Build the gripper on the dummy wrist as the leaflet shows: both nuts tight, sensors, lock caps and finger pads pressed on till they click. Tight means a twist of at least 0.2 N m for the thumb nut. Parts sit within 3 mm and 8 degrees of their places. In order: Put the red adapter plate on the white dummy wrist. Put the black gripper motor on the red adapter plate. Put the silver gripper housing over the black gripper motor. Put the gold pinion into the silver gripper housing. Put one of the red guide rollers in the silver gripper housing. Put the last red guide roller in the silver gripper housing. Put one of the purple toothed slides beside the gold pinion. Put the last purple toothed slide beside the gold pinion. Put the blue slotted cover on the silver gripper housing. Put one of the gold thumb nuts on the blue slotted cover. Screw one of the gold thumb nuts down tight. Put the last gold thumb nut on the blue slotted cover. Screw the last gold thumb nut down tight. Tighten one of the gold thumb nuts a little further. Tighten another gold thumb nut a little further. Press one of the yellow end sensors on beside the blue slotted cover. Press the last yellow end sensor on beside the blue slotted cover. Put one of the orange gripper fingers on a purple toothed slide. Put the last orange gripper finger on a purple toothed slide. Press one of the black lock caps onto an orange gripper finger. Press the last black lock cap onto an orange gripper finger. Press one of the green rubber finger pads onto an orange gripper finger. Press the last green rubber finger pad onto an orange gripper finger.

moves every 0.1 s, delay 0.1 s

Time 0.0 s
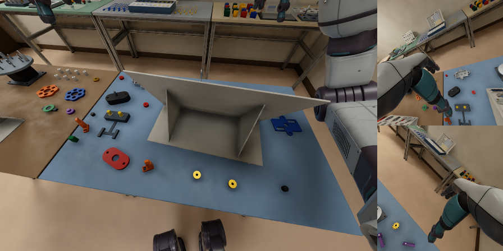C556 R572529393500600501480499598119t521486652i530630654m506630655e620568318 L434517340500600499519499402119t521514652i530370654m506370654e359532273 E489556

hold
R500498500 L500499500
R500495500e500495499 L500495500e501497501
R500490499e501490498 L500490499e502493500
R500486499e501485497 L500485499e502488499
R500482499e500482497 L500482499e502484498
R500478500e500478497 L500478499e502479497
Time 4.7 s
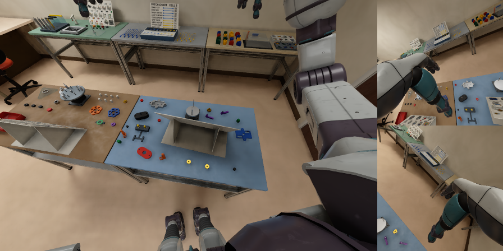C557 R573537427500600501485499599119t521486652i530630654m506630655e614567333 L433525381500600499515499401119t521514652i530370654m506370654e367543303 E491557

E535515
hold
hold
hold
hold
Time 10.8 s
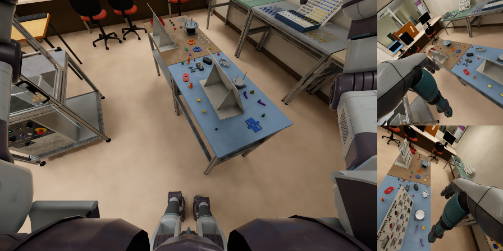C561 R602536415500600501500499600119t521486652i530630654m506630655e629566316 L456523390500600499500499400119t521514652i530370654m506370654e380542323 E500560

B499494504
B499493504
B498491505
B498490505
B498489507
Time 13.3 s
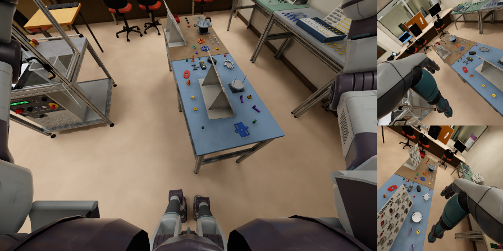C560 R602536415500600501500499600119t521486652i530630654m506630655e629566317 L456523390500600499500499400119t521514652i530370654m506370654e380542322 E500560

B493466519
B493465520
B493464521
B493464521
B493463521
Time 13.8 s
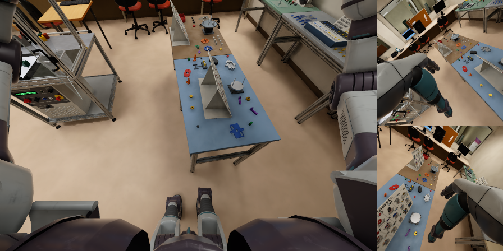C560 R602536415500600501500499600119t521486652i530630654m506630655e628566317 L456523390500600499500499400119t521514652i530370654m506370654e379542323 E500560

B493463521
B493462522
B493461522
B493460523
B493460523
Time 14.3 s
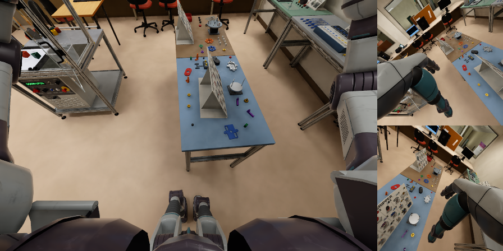C560 R602536415500600501500499600119t521486652i530630654m506630655e630566317 L456523390500600499500499400119t521514652i530370654m506370654e381542321 E500560

B493459524
B492459524
B492458524
B492458524
B492458524
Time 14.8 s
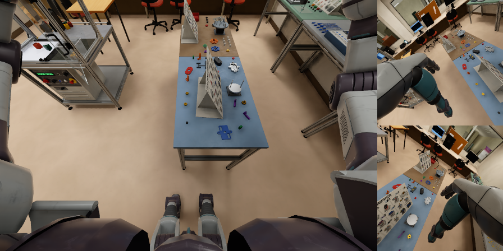C560 R602536415500600501500499600119t521486652i530630654m506630655e628566317 L456523390500600499500499400119t521514652i530370654m506370654e379542323 E500560

B492457525
B492457525
B492456525
B492456525
B492456525
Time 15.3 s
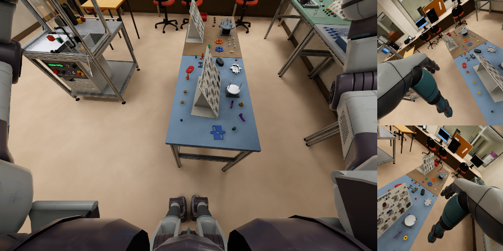C560 R602536415500600501500499600119t521486652i530630654m506630655e630566317 L456523390500600499500499400119t521514652i530370654m506370654e381542321 E500560

B492456525
B492456525
B492456526
B492456526
B492456525
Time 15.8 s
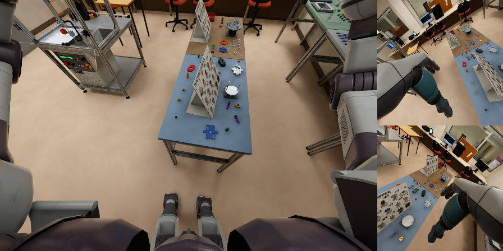C560 R602536415500600501500499600119t521486652i530630654m506630655e628566317 L456523390500600499500499400119t521514652i530370654m506370654e379542323 E500560

B492455525
B492455525
B492456526
B492456526
B492456526
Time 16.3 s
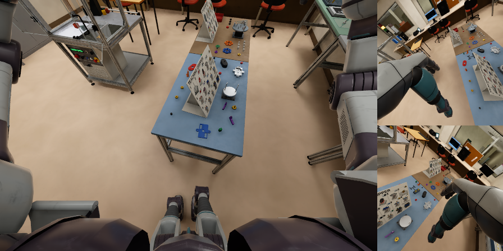C560 R602536415500600501500499600119t521486652i530630654m506630655e629566317 L456523390500600499500499400119t521514652i530370654m506370654e380542321 E500560

B492456525
B492457525
B492457524
B492457524
B492457524
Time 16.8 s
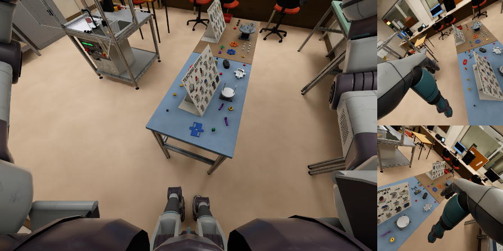C560 R602536415500600501500499600119t521486652i530630654m506630655e628566317 L456523390500600499500499400119t521514652i530370654m506370654e379542323 E500560

B492458525
B492458525
B492459524
B492459523
B493460523
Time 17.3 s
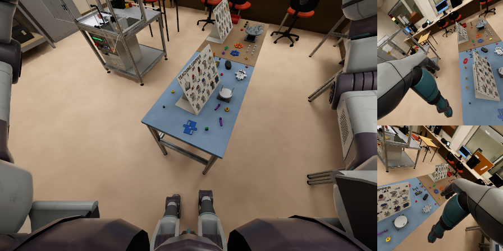C560 R602536415500600501500499600119t521486652i530630654m506630655e629566317 L456523390500600499500499400119t521514652i530370654m506370654e381542321 E500560

B493460523
B493461523
B493461522
B493462522
B493463521
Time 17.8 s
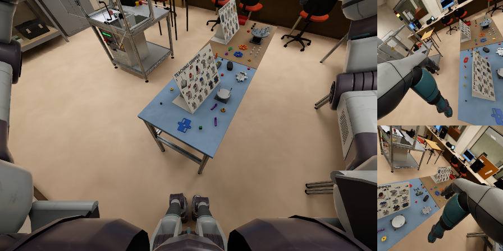C560 R602536415500600501500499600119t521486652i530630654m506630655e628566316 L456523390500600499500499400119t521514652i530370654m506370654e379542323 E500560

B493464521
B493464520
B493465520
B493466520
B494467519
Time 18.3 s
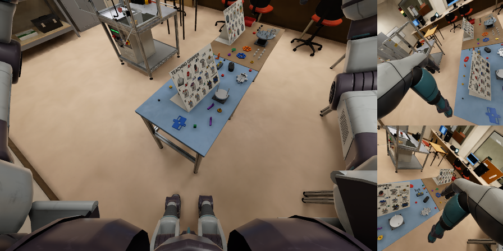C560 R602536415500600501500499600119t521486652i530630654m506630655e628566316 L456523390500600499500499400119t521514652i530370654m506370654e379542323 E500560

B494467519
B494468518
B494469518
B494470517
B495471516
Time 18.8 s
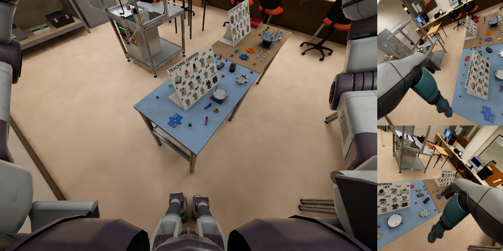C560 R602536415500600501500499600119t521486652i530630654m506630655e628566316 L456523390500600499500499400119t521514652i530370654m506370654e379542323 E500560

B495473516
B495474515
B495475515
B495475514
B495476514
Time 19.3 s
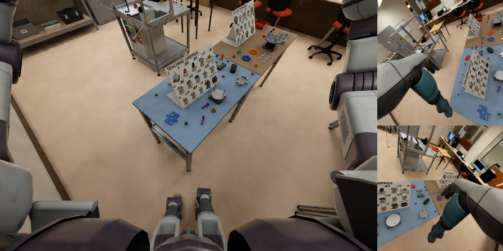C560 R602536415500600501500499600119t521486652i530630654m506630655e629566317 L456523390500600499500499400119t521514652i530370654m506370654e380542322 E500560

B496478513
B496479512
B496480511
B496481511
B497482510
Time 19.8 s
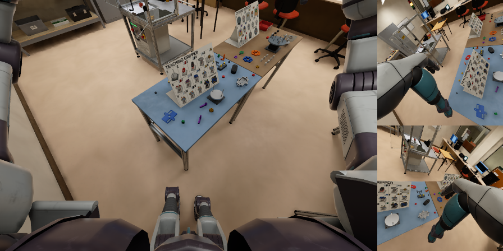C560 R602536415500600501500499600119t521486652i530630654m506630655e628566316 L456523390500600499500499400119t521514652i530370654m506370654e379542323 E500560

B497483510
B497485509
B497486508
B497487507
B497488507
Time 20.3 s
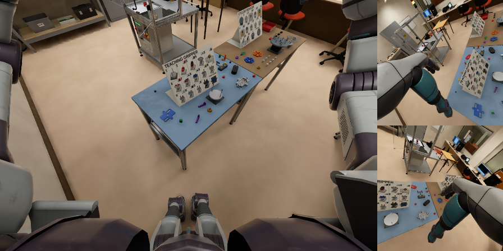C560 R602536415500600501500499600119t521486652i530630654m506630655e628566316 L456523390500600499500499400119t521514652i530370654m506370654e379542323 E500560

B498490506
B498491505
B499492504
B499494504
B499495503
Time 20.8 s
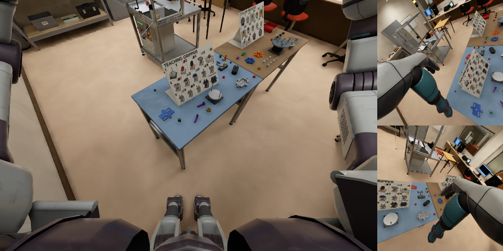C560 R602536415500600501500499600119t521486652i530630654m506630655e628566317 L456523390500600499500499400119t521514652i530370654m506370654e379542323 E500560

B499496502
B499497502
hold
B500499501
B502498501
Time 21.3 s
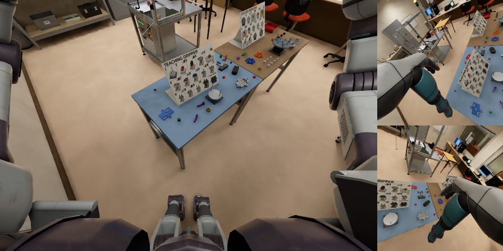C560 R602536415500600501500499600119t521486652i530630654m506630655e628566317 L456523390499600499500499400119t521514652i530370654m506370654e379542323 E500560

B503495503
B504493505
B505490507
B507488508
B508486510
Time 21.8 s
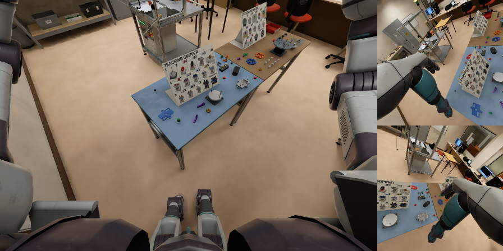C560 R602536415500600501500499600119t521486652i530630654m506630655e628566317 L456523390500600499500499400119t521514652i530370654m506370654e379542323 E500560

B509484512
B511481514
B512479515
B513477516
B514475518
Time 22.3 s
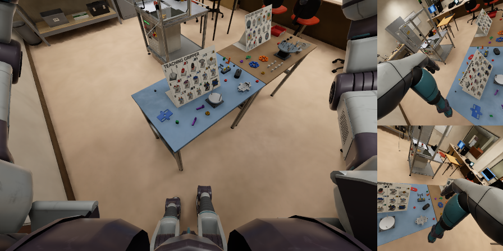C560 R602536415500600501500499600119t521486652i530630654m506630655e629566318 L456523390500600499500499400119t521514652i530370654m506370654e380542323 E500560

B516473520
B517471521
B518470522
B518468523
B519467524
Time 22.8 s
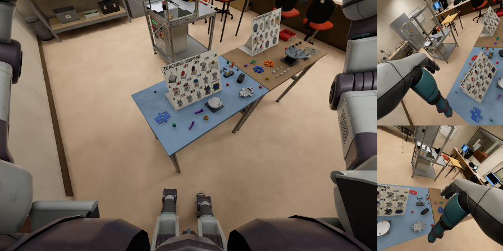C560 R602536415500600501500499600119t521486652i530630654m506630655e628566316 L456523390500600499500499400119t521514652i530370654m506370654e379542323 E500560

B520465525
B522464526
B522462527
B523461528
B523460529
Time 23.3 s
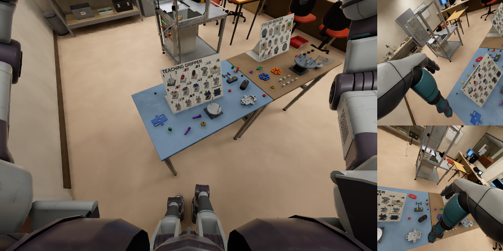C560 R602536415500600501500499600119t521486652i530630654m506630655e628566317 L456523390500600499500499400119t521514652i530370654m506370654e379542323 E500560

B524460529
B524460529
B524459530
B525458531
B525458531
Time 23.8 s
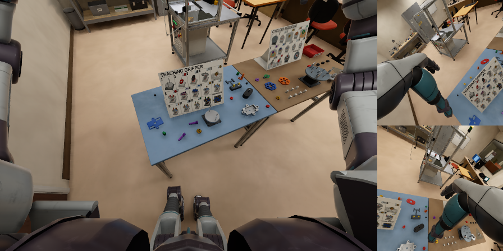C560 R602536415500600501500499600119t521486652i530630654m506630655e629566319 L456523390500600499500499400119t521514652i530370654m506370654e381542323 E500560

B525458530
B525458530
B525457531
B525458531
B524458530
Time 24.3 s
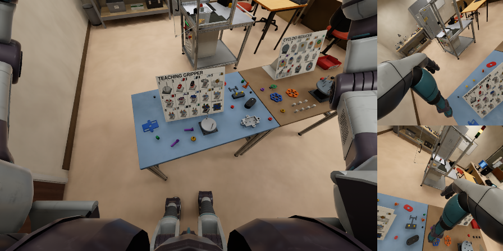C560 R602536415500600501500499600119t521486652i530630654m506630655e629566319 L456523390500600499500499400119t521514652i530370654m506370654e380542323 E500560

B524459529
B524460529
B523461529
B522462528
B522462527
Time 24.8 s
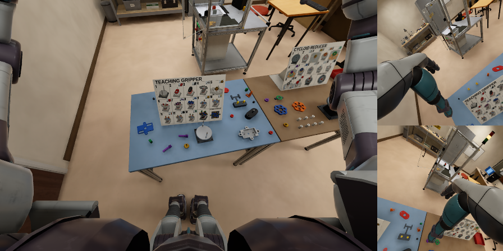C561 R602536415500600501500499600119t521486652i530630654m506630655e629566319 L456523390500600499500499400119t521514652i530370654m506370654e380542323 E500560

B522464526
B521465525
B519466524
B518468523
B518470522
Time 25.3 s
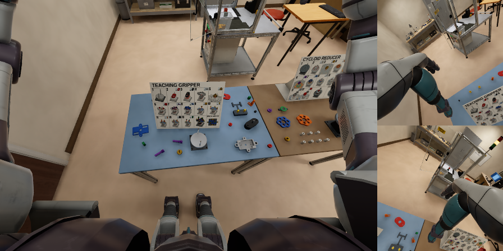C561 R602536415500600501500499600119t521486652i530630654m506630655e628566316 L456524390500600499500499400119t521514652i530370654m506370654e379542323 E500560

B517471521
B515473520
B514475518
B513477516
B512479515
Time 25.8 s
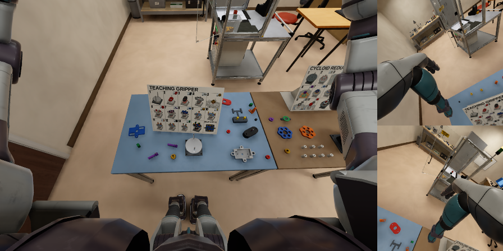C561 R602536415500600501500499600119t521486652i530630654m506630655e629566318 L456523390500600499500499400119t521514652i530370654m506370654e380542323 E500560

B511481514
B510483512
B508486510
B507488509
B505490507
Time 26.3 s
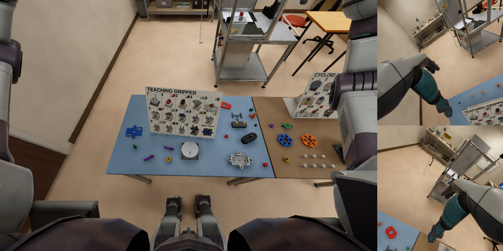C561 R602536415500600501500499600119t521486652i530630654m506630655e628566317 L456523390499600499500499400119t521514652i530370654m506370654e379542323 E500560

B504493505
B503496503
B502498502
hold
hold
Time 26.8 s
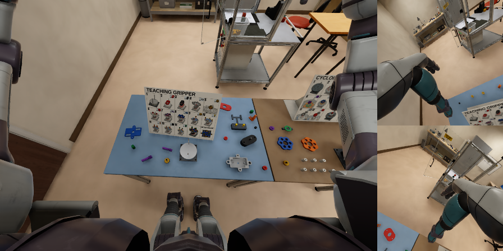C561 R602536415500600501500499600119t521486652i530630654m506630655e628566316 L456523390499600499500499400119t521514652i530370654m506370654e379542323 E500560

hold
hold
hold
hold
hold
